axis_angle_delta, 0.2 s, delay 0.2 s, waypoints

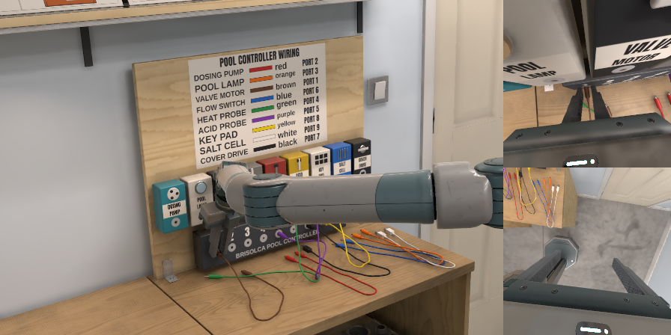R 425 -377 560, 0 0 -100, 0 -100 0, 128. L 817 430 67, 42 0 -91, -1 -100 0, 21. Base. Camera -644 1184 783, 82 -49 -29, -53 -85 -5

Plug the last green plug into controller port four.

right position: -0.1 0.0 0.0; rotation: 0.09 -1.00 0.00 0.1
left position: -1.3 -0.1 2.1; rotation: 0.28 0.07 0.96 0.5
base: 0.0 0.0 0.0
